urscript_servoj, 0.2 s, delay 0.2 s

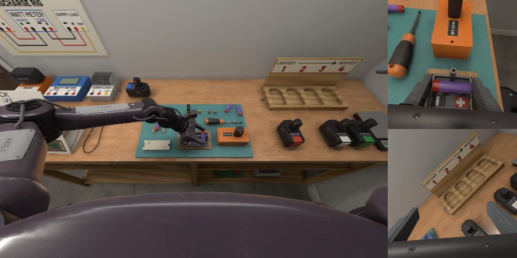R joints 149 -5 96 130 73 -8 4, 400 -517 1286, 80 -21 -56, -49 -77 -41, 110. L joints 72 36 -103 96 -29 9 -125, 452 -45 937, 0 -72 -70, -100 0 0, 64. Torso joints 832. Base. Head 0 58. Camera 124 -1 1528, 53 0 -85, 0 -100 0
servoj([2.5993, -0.0953, 1.6734, 2.2678, 1.2787, -0.1366, 0.0757]) # right
rq_move(0) # right
servoj([1.2580, 0.6230, -1.7989, 1.6708, -0.5118, 0.1617, -2.1750]) # left
rq_move(107) # left
set_torso([0.832])
set_base([0.000, 0.000, 0.0000])
set_head([-0.0031, 1.0121])

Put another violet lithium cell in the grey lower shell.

servoj([1.2386, 0.6072, -1.8090, 1.6405, -0.4981, 0.1686, -2.1933]) # left
rq_move(84) # left
set_base([0.000, 0.000, -0.0004])
set_head([-0.0057, 1.0112])
